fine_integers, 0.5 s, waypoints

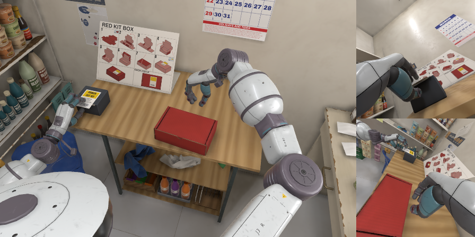R 889 -110 970, -3 -2 -100, 28 96 -2, 19, tips 21 38 153, 30 77 155, 6 77 154. L 783 395 896, 94 2 -35, -35 0 -94, 30, tips 21 -33 153, 30 -83 155, 6 -83 154. Base. Camera 75 -253 1720, 67 18 -72, 28 -96 2
88940,-10970,97032,-4372,-30810,309,1885,2112,3824,15322,2980,7747,15469,602,7750,15416,78340,39532,89617,-14746,14518,-10023,3015,2122,-3252,15303,2996,-8271,15473,568,-8343,15412,0,0,0

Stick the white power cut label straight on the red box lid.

88930,-11006,97045,-4485,-30905,160,1931,2119,3828,15321,2981,7749,15467,600,7753,15412,78278,39476,89775,-14679,14572,-10061,3014,2154,-3269,15339,2994,-8282,15477,569,-8352,15418,-15,2,-2
